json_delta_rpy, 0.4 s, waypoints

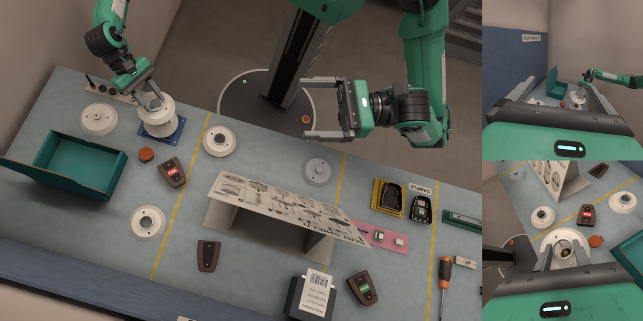R 584 -204 170, 7 67 -74, 99 -11 -1, 41. L 527 183 477, 54 -84 -7, -84 -54 -7, 110. Base. Camera 883 186 1030, -32 -9 -94, -54 84 11

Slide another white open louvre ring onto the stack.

{"right": {"position": {"x": -0.3, "y": 0.1, "z": -68.2}, "rotation": {"roll": 0.1, "pitch": 0.0, "yaw": 0.0}, "grip": 0.29}, "left": {"position": {"x": 0.2, "y": 0.0, "z": -0.2}}}
